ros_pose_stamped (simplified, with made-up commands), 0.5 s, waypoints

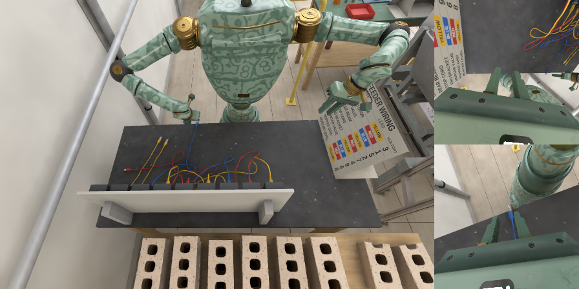R 201 -269 79, -46 8 -89, 16 99 1, 32. L 373 293 313, -1 -34 -94, -5 -94 34, 26. Base. Camera 893 -74 969, -51 -6 -86, 0 100 -7
right_pose: {position: {x: 0.2014, y: -0.2691, z: 0.0788}, orientation: {x: -0.077, y: -0.968, z: -0.022, w: 0.237}}
right_gripper: {position: 0.0321}
left_pose: {position: {x: 0.3733, y: 0.2933, z: 0.3128}, orientation: {x: 0.985, y: -0.024, z: -0.003, w: 0.170}}
left_gripper: {position: 0.0263}
base: {forward: 0.0000, left: 0.0000, turn_left: 0.000}

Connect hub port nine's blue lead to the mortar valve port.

right_pose: {position: {x: 0.1876, y: -0.2638, z: 0.0726}, orientation: {x: -0.020, y: -0.967, z: -0.007, w: 0.253}}
left_pose: {position: {x: 0.3736, y: 0.2929, z: 0.3129}, orientation: {x: 0.985, y: -0.024, z: -0.003, w: 0.170}}
base: {forward: -0.0001, left: 0.0000, turn_left: -0.001}
